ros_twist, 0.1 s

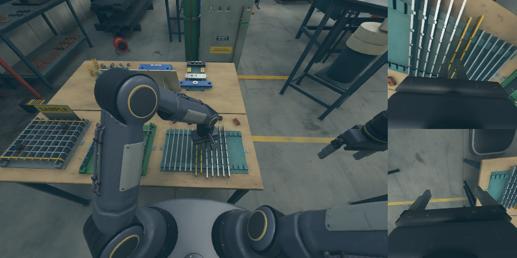R 294 -489 259, 0 0 -100, 0 100 0, 110. L 414 -34 87, 0 0 -100, -28 96 0, 17. Base. Camera 46 0 722, 60 2 -80, 3 -100 0

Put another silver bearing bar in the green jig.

right_twist: {linear: {x: 0.000, y: 0.000, z: 0.000}, angular: {x: 0.00, y: 0.00, z: 0.00}}
right_gripper: {position: 0.110}
left_twist: {linear: {x: -0.055, y: -0.221, z: -0.001}, angular: {x: -0.01, y: 0.01, z: -0.61}}
left_gripper: {position: 0.017}
cmd_vel: {linear: {x: 0.000, y: 0.000}, angular: {z: 0.00}}
